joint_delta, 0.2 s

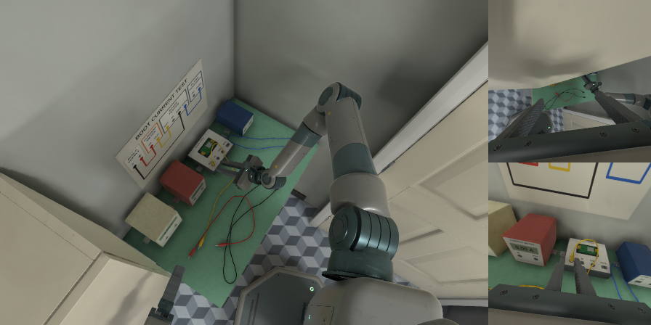R joints 18 74 -82 110 -35 -55 -55, 460 -531 96, 79 -23 -57, -27 -96 0, 22. L joints 118 30 -118 132 -93 25 -88, 452 -47 480, 6 -65 -76, -21 -75 62, 128. Torso joints 910. Base. Camera 301 -71 1311, 6 -38 -92, -98 -22 3

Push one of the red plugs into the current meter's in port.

R497566489570440568468500 L500500500499501500499500 B500500500
